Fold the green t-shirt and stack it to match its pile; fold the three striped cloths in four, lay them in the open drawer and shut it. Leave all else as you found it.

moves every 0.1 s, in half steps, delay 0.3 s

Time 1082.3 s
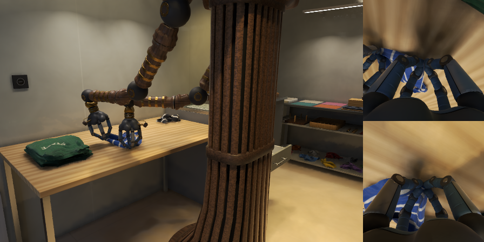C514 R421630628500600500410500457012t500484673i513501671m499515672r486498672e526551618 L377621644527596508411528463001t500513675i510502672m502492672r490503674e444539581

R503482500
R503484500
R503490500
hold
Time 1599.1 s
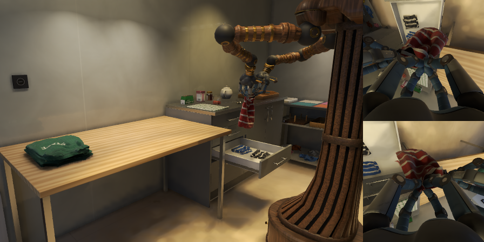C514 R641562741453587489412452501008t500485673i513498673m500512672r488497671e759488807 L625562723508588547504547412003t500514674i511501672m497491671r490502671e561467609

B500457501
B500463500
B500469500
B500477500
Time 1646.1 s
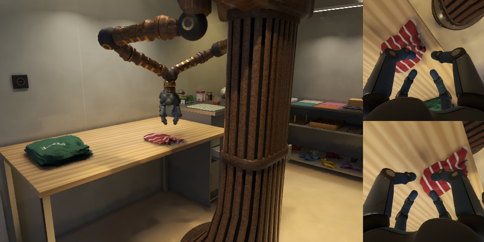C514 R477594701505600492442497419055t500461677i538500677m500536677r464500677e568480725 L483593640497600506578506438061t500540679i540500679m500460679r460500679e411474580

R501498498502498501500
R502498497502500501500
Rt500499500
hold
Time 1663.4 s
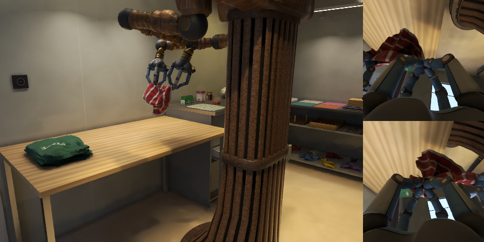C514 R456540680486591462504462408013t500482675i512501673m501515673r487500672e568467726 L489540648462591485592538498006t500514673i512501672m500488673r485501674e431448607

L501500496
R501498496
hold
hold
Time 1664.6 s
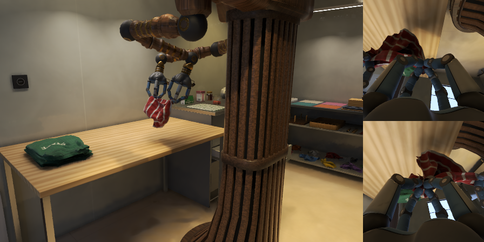C514 R455563680486591461504461408013t500482675i512501673m501515673r488500672e567480725 L489563648462591485592539498006t500514673i512501672m500488673r485501674e432461610

R502464494e490492497 L500466493
R496574502e489548495 L497574500497498500500
R497646505e487584491 L495644504
R497618500e491566491 L496616502
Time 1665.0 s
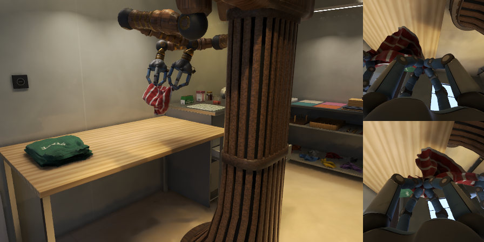C514 R456541679485591462504462407013t500482675i512501673m501515673r487500672e568468726 L490541647462591486592538498006t500514673i512501672m500488673r485501674e430448607

R501536496 L502536497
R506422492 L506424492
R506344492e504422505 L505348489e487410474
R503378492e493436503 L504380491
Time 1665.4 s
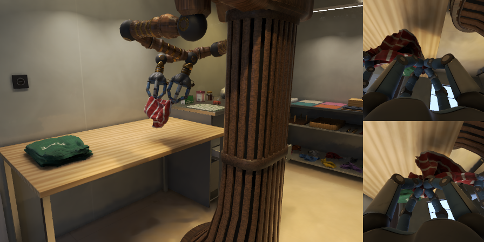C514 R455564681486591461504461408013t500482675i512501673m501515673r488500672e567480725 L488563649462591484592539499006t500514673i512501672m500488673r485501674e432461610

R499452494 L501452496
R496492502 L495492504
R497500505
L498500499
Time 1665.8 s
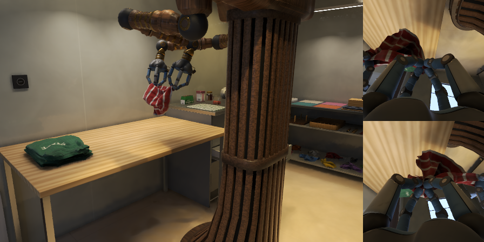C514 R456541679485591462504462407013t500482675i512501673m501515673r487500672e568468726 L490541647462591486592538499006t500514673i512501672m500488673r485501674e431448607

hold
hold
hold
R502498494 L502498494
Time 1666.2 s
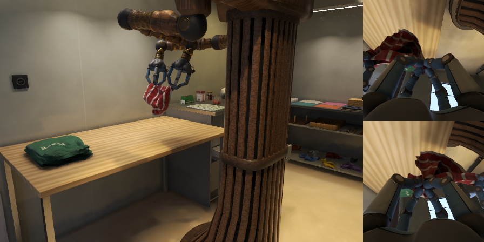C514 R455541681486591461504461408013t500482675i512501673m501515673r488500672e568468726 L489541648462591485592538499006t500514673i512501672m500488673r485501674e431448607

R501498496 L501498496
hold
hold
R501498496
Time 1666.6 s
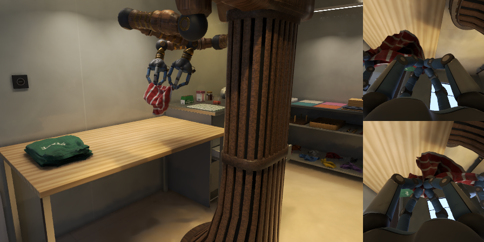C514 R456540680486591461504462408013t500482675i512501673m501515673r488500672e568468726 L489540647462591485592538499006t500514673i512501672m500488673r485501674e431447607

hold
hold
hold
hold
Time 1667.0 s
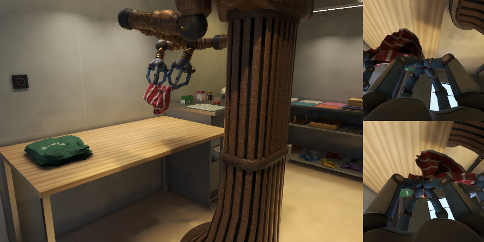C514 R456540680486591461504462408013t500482675i512501673m501515673r488500672e568468726 L489540648462591485592538499006t500514673i512501672m500488673r485501674e431447607

hold
hold
hold
hold
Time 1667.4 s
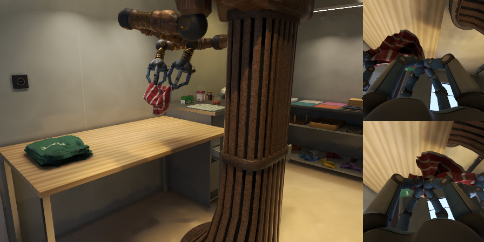C514 R456540680486591461504462408013t500482675i512501673m501515673r488500672e568468726 L489540648462591485592538499006t500514673i512501672m500488673r485501674e431447607

hold
hold
hold
R492514487501500498500 L492514487
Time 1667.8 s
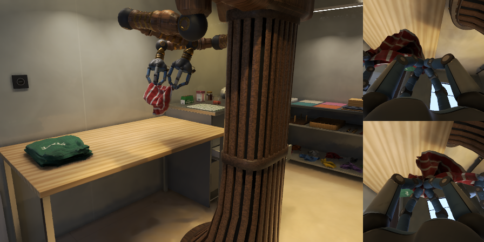C514 R456540680486591461504462408013t500482675i512501673m501515673r488500672e568468726 L489540648462591485592538499006t500514673i512501672m500488673r485501674e431447607

R482528477 L482530477501500498500
R477534474 L477536474
R477534477503500500500e466518488 L479534475503500500500
R480534476e466512488 L480534476503502500500
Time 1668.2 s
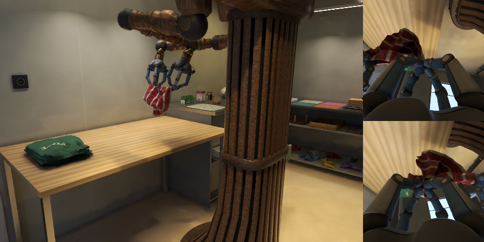C514 R455543678486591462504462408013t500482675i512501673m501515673r488500672e567469726 L488543646462591485592538499006t500514673i512501672m500488673r485501674e430448606

R481534474501500498500 L482532477
R482532477 L482532477501500498500
R482532477 L480534476
R480534476503500500500 L480536476502500497500e480516473
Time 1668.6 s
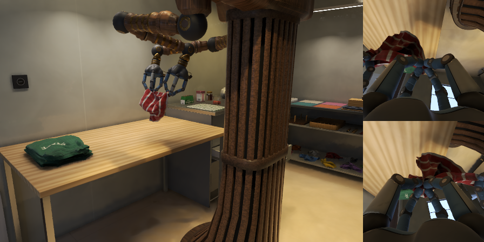C514 R450550674487592463504463407013t500482675i512501673m501515673r487500672e561472723 L484550642462592486593538499006t500514673i512501672m500488673r485501674e425453602

R482534477e469516485 L482534480
R493530490503500500500e483514490 L493530490
R506530502e493514495 L506530499501500498500
R514532508501500498500 L513530506504500498500
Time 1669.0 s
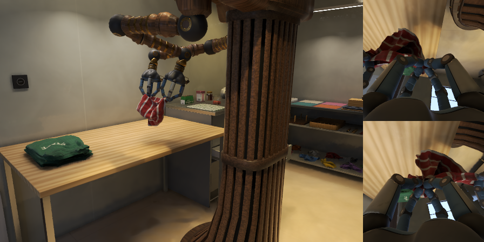C514 R445559669489592463503464407013t500482675i512501673m501515673r487500672e554477721 L479559637464592487593536499006t500514673i512501672m500488673r485501674e421457597

R513528509501500498500 L513530509
R510528507503500500500 L510528510504500498500
R509530509504500498500 L510530507
R510530507 L509530504502500497500
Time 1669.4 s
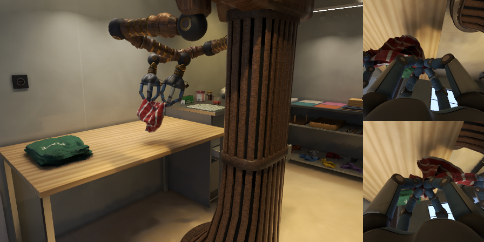C514 R446566669490593465503465406013t500482675i512501673m501515673r487500672e553479720 L479566637465593489594535499006t500514673i512501672m500488673r485501674e421461597

R509528504501500498500e495510497 L509530504
R510528507504500498500e493510495 L510530507504502498500
R510528507e492516494 L510528507
R511530505501500498500e498518496 L510530507502500497500
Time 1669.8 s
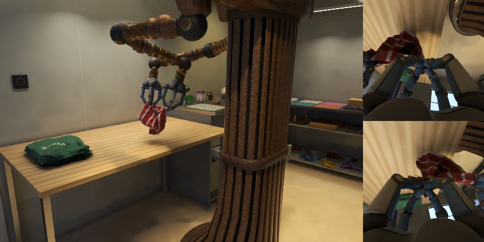C514 R448573672491594466503466406013t500482675i512501673m501515673r487500672e553482719 L482573639467594490594533500006t500514673i512501672m500488673r485501674e422467598

R511530508502500497500 L511530508502500497500
R512530511504500498500 L511530508502500497500
R513530509506500499500 L513530509503500495500e505520503
R513530509506500499500 L514532512503500495500
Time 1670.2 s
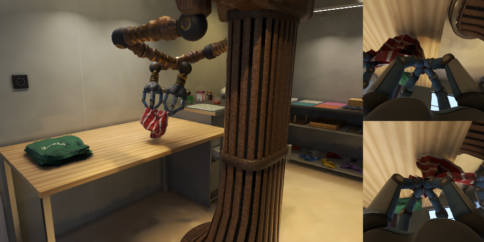C514 R450580674493594468502468405013t500482675i512501673m501515673r487500672e553485719 L484580642468595492595532500006t500514673i512501672m500488673r485501674e423472600

R513530509506500499500 L514532512502500494500
R515532510507500497500 L515532510502500494500
R515532510507500497500e493508495 L512530511503500495500
R515530510506500499500e495506497 L513530509503500495500
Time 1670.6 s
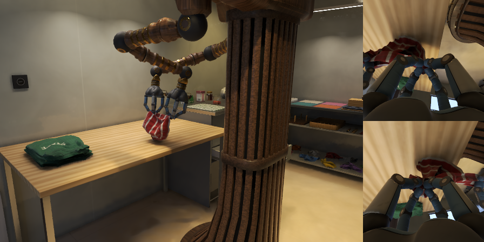C514 R453587677494596471502471404013t500482675i511501673m501515673r487500672e554487719 L486588645471596493596529501006t500514673i512501672m500488673r485501674e425477601

R515530510506500499500 L515532510502500494500
R515530510506500499500 L514532512503502492500
R515532510507500497500 L512532511e504520501
R512532511507500497500 L513530509503500495500e508520503
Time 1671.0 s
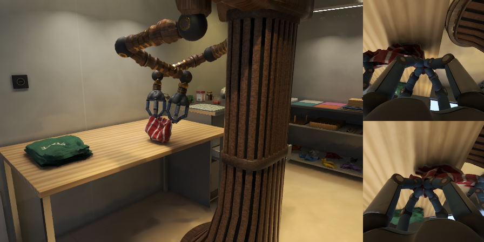C514 R456595680495597475502475403013t500482675i511501672m501515673r487500672e554489719 L489595648475597494597525501006t500514673i512501672m500488673r485501674e426483602

R513532509506500499500 L515530510503500495500e506524499
R515532510506500499500 L514532512505500493500e505528496
R515530510506500499500 L512532511502500494500e506524499
R513526509508500499500 L513528509502500494500
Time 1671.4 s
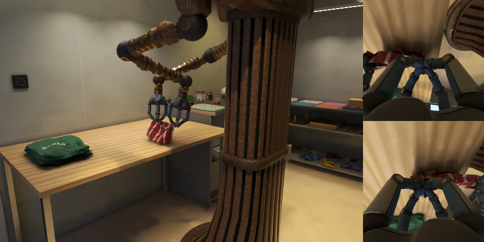C514 R459602682497598479502479402013t500482675i511501672m501515673r487500672e555491718 L492602650479598496598521501006t500514673i512501672m500488673r485501674e428488603

R513524509508500499500 L513524509502500494500
R511522508507500500500 L512524511503500492500
R513524509507500500500 L513524509503500492500
R513524509506500499500e493506495 L510524510502500494500
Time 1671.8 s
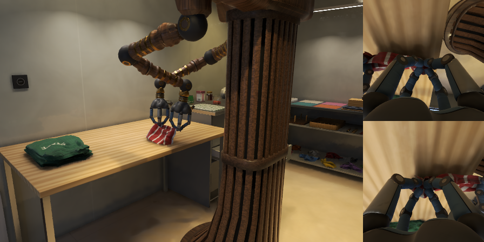C514 R462610686498599484501484401013t500482675i511501672m501515673r488500672e555494718 L495610654484599497599516501006t500514673i512501672m500488673r485501674e430494603

R513524509506500499500 L512522511502500494500
R513522509508500499500 L513524509502500494500e507516500
R513524509508500499500 L513524509502500494500e507516500
R511524508507500500500 L510524510502500494500e505520496
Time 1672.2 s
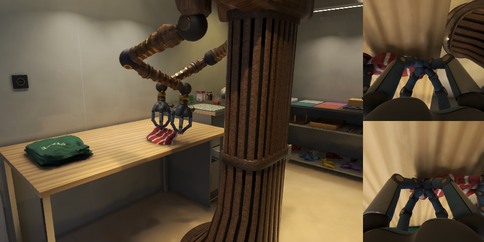C514 R465615689498599489501489401013t500482675i511501672m501515673r488500672e555495718 L498615657489599498599511501006t500514673i512501672m500488673r485501674e431499602

R513524509506500499500 L511524508503500492500e505522493
R513522509506500499500 L510524510503500492500e508522496
R512522511507500500500 L510524510502500494500e508520499
R513524509508500499500 L513524509502500494500e508520499
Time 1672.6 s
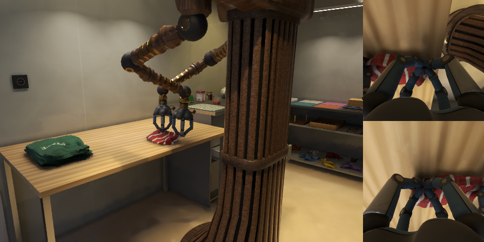C514 R467621691499600494502494400013t500482675i511501672m501515673r488500672e555496717 L501621659494600499600506501006t500514673i512501672m500488673r485501674e433503602

R511522508508500499500 L513522509502500494500
R508512503
L503502500501500498500
hold
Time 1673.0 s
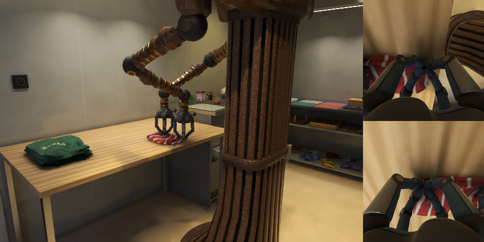C514 R470627694500600499502499400013t500482675i511501672m501515673r488500672e555498716 L504627662499600499600501502006t500514673i512501672m500488673r485501674e435507602

hold
L500498497
hold
R500500500 L498500499
R499502502 L499500502
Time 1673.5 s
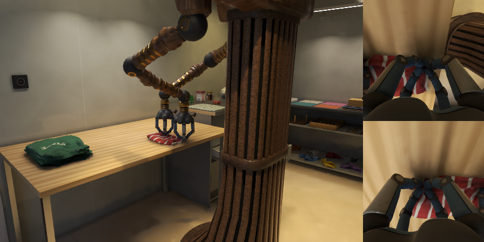C514 R471628695500600500502500400013t500482675i511501672m501515673r488500672e555499716 L504628663500600500600500502006t500514673i512501672m500488673r485501674e436509602

hold
hold
R501502498 L500498497
R501506498
R501506498
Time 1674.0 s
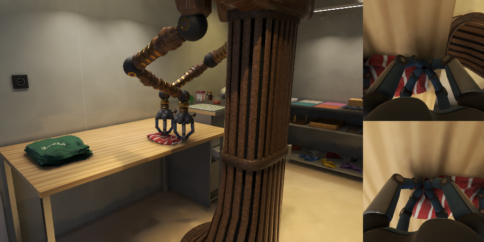C514 R471628695500600500502500400013t500482675i511501672m501515673r488500672e555499716 L504628663500600500600500502006t500514673i512501672m500488673r485501674e436509602

hold
hold
hold
R500506497
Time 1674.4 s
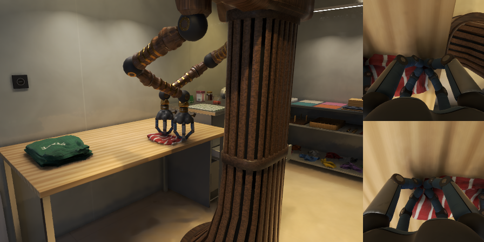C514 R471629695500600500502500400013t500482675i511501672m501515673r488500672e555500716 L504628663500600500600500502006t500514673i512501672m500488673r485501674e436509602

R500510497
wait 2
Rt500522486i473499479m499470479r527500480
Rt500517490i480499485m499477485r520500486
Rt500514492i483499489m499480489r517500490
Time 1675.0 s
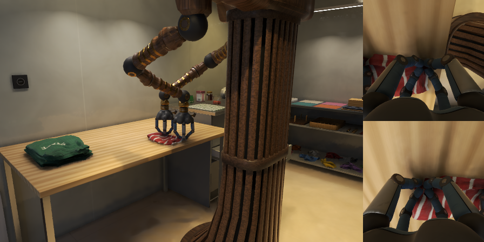C514 R470629695499600500502500400013t500482675i511501672m501515673r488500672e555500716 L504628663500600500600500502006t500514673i512501672m500488673r485501674e436509602

R502508501t500510495i489499493m499486493r511500494
R500506503t500499500i503500501m499500500r498500501
R500506503t500492503i514500505m499511505r487500506
R501506506t500491504i515500506m499512506r485500507
Rt500488504i518500506m499515506r481500507
R500502503t500491503i514500504m499514505r483500506
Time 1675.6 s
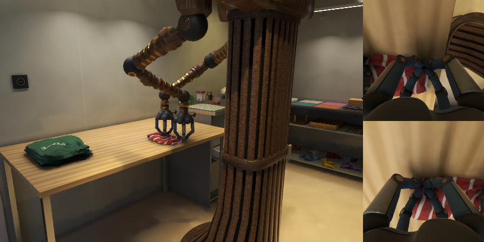C514 R470629696499600500502500400015t500481675i513500673m501516674r487500672e555500716 L504628663500600500600500502006t500514673i512501672m500488673r485501674e436509602

R500504503t500489502i515500503m500516504r481500505
R502504504t500494501
R502506504t500497500i512499502m500514502r483500504
R500506503t500501499i509499501m500511501r485499503
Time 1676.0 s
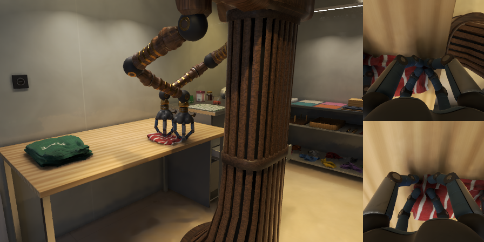C514 R470629697500600500502500400039t500469680i530500679m500528678r473500678e555500716 L504628663500600500600500502006t500514673i512501672m500488673r485501674e436509602

R500506503t500500499i509499501m500512501r484499503
R500506503t500499499
R500504503t500497499i506500500m500508500r486498502
R500504503t500496500i506500500m500507500r486498502
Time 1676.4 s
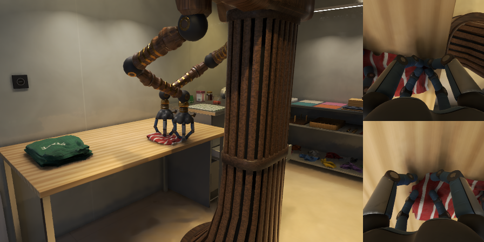C514 R470629699499600500502500400054t500465679i539500679m500539679r464501678e556500716 L504628663500600500600500502006t500514673i512501672m500488673r485501674e436509602

R499504504t500496500m500505500r487498502
Ri504500500m500502500
R500502500i499500500m500499501r492498503
R500502500i494500500m501498501r494497503
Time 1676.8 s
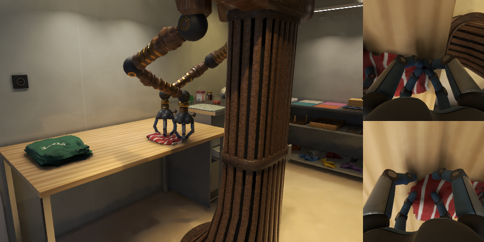C514 R471629700499600500502500400064t500462679i544500679m500546679r457501678e556500716 L504628663500600500600500502006t500514673i512501672m500488673r485501674e436509602

Rm501496500r496497503
Ri495500499m501496499r497497502
Rm500495499r498497502
Rr499497502
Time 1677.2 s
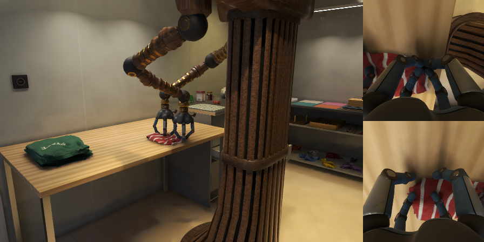C514 R471629700499600500502500400066t500460679i544500679m500546680r454501679e556500716 L504628663500600500600500502006t500514673i512501672m500488673r485501674e436509602

R501494498i499500500r500497502
R500482500r501497501
R498472499m500499500r502498500e492484501
R500466497r503500499e495478504
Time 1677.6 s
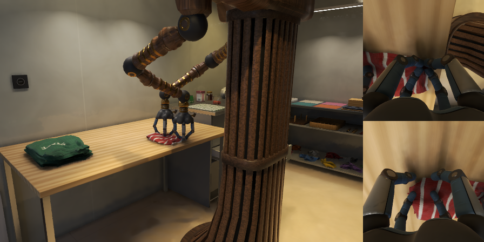C514 R470629700499600500502500400061t500460679i540500678m500541679r455500680e556500716 L504628663500600500600500502006t500514673i512501672m500488673r485501674e436509602

R500466497r504502498e499482504
R500466497r504502498e499484504
R501466498r503502499e499484504
R500468503e498486503
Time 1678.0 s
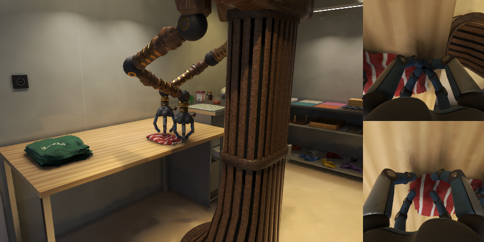C514 R470623701500600500502500400060t500460679i540500679m500540679r457498680e557496718 L504628663500600500600500502006t500514673i512501672m500488673r485501674e436509602

R501478498
R500490497
hold
hold
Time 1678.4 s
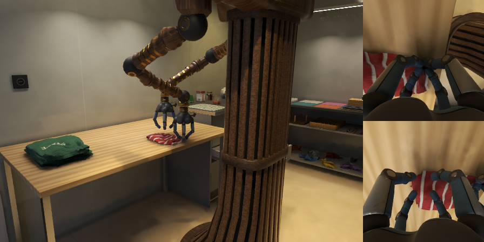C514 R470616701500600500502500400060t500460679i540500679m500540679r460500679e558491719 L504628663500600500600500502006t500514673i512501672m500488673r485501674e436509602

R501508498t500501500m500499500r501500500
R500518500t500503499i496500499m500496499r505500498
R499522502t500510496i485500494m500485494r516500494
R499522502t500504500i496500500m500496500r504500500
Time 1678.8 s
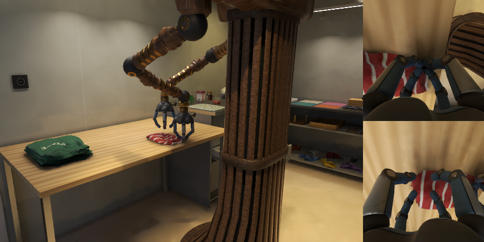C514 R470616701500600500502500400060t500460679i540500679m500540679r460500679e558491720 L504628663500600500600500502006t500514673i512501672m500488673r485501674e436509602

R499520502t500503499i495500498m500495498r505500498
R500520500t500509497i488500495m500487495r512500495
R500522500t500499501i501500501m500501501r499500501
R501522498t500505499i493500498m500493498r507500498e490516490
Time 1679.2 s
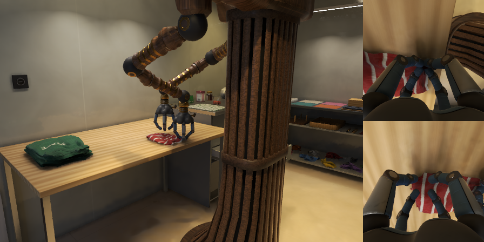C514 R470620702500600500502500400044t500467676i530500676m500530676r470500676e557494718 L504628663500600500600500502006t500514673i512501672m500488673r485501674e436509602

R500522497t500494503i510500505m500510505r490500505e490516490
R500520497t500496502e490518490
Re495512494
R501502498
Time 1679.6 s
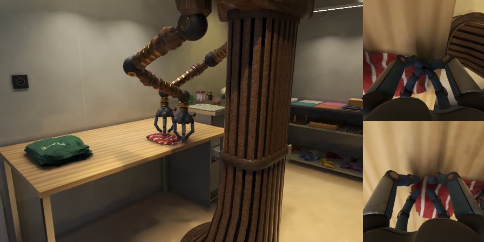C514 R470626702500600500502500400037t500470677i527500675m500526675r474500675e556498717 L504628663500600500600500502006t500514673i512501672m500488673r485501674e436509602

hold
R501498496
Rr498500500
R500500497
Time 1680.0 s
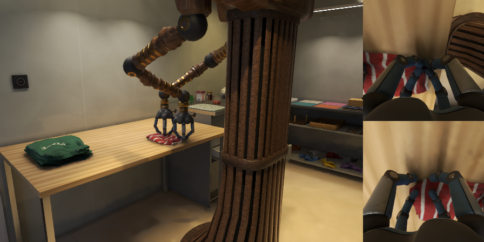C514 R470629702500600500502500400049t500465679i534500679m500534679r467500678e556499716 L504628663500600500600500502006t500514673i512501672m500488673r485501674e436509602

R500504497r499500500
R500506497
hold
Rr498501501
R501502498r498501502
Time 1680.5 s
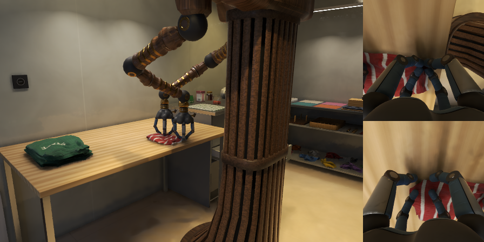C514 R470629702500600500502500400049t500465679i535500679m500534679r466500678e555500716 L504628663500600500600500502006t500514673i512501672m500488673r485501674e436509602

Rm499501501
Rr497501502
Rm499502501
R501504498
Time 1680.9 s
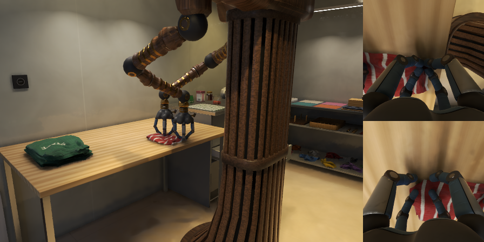C514 R470629702500600500502500400049t500465679i535500679m500534678r467499678e556500716 L504628663500600500600500502006t500514673i512501672m500488673r485501674e436509602

hold
Rr496501502
hold
Rm499502501
Rt500501500m499500500r499501501
R502504497t500506498i493500497m500493497r507500497
R504504498t500502500i499500500m500499500r501500500
R507504497t500504501i496500501m500497501r504500501
Rt500503501m500499502
R507502497t500504500i497500500m500497501r502500501
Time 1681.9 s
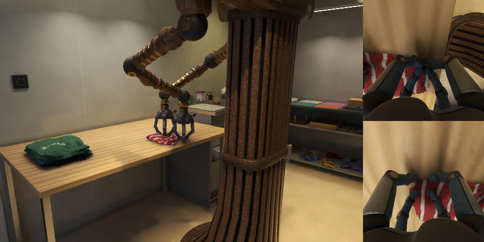C514 R470629702499600500502500400049t500466679i535500679m500534679r467500679e556500716 L504628663500600500600500502006t500514673i512501672m500488673r485501674e436509602

Rt500506500i495500500m501495500r504500500
R505504496t500505500i495500500m501495500r504500500
R505504496t500505500i490500500m501495500r504500500
R506504499t500505500i495500500m501495500r504501501
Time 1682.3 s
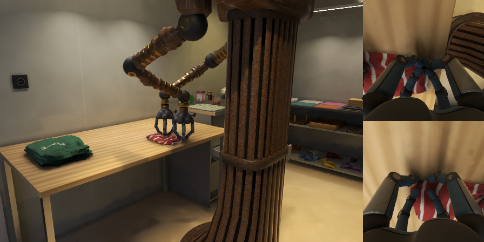C514 R470629702499600500502500400039t500472679i530500679m499530679r471500679e556500716 L504628663500600500600500502006t500514673i512501672m500488673r485501674e436509602

R504504498t500505500i494500500m501495500r506501501
R504504498t500505500i494500500m501494500r504501501
Rt500504500m501494500r505501500
Rt500503500i494500499m500493499r505501500
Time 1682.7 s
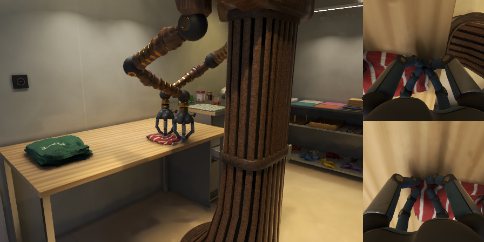C514 R471629702500600500502500400028t500478679i524500679m499525679r476499678e557500717 L504628663500600500600500502006t500514673i512501672m500488673r485501674e436509602

Rt500505497i491501495m500490495r508501496
Rt500510495i485501492m500484492r514501493
Rt500514492i478501487m501477487r520501488
Rt500521486i469500477m501468477r528500479
